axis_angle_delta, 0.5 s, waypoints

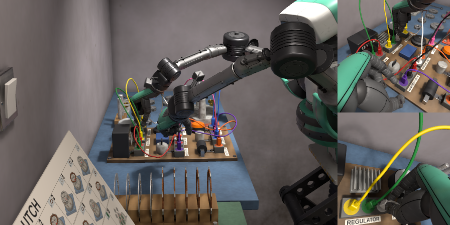R 629 -223 65, 1 0 -100, 87 -49 1, 0, tips 15 38 124, 16 53 125, 6 44 67, -10 40 59, -21 40 53. L 488 8 115, -39 -51 -77, -79 61 0, 11, tips 15 -28 124, 16 -66 125, 6 -44 74, -10 -41 66, -21 -39 59. Base. Camera 514 1380 591, 1 -96 -29, -100 -1 -2

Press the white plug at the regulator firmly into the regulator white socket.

right position: -0.1 -0.1 -1.5; rotation: 0.00 0.01 1.00 19.8; thumb: 0.3 2.2 -0.9; index: 0.5 -2.3 -1.0; middle: 0.0 0.1 -0.4; ring: 0.0 0.1 -0.2; little: 0.0 0.1 -0.2
left position: 0.1 -0.1 0.0; rotation: 0.56 0.83 0.00 0.1; thumb: 0.0 -0.1 0.0; index: 0.0 0.0 0.0; middle: 0.0 0.0 0.0; ring: 0.0 0.0 0.0; little: 0.0 0.0 0.0
base: 0.0 0.0 0.0
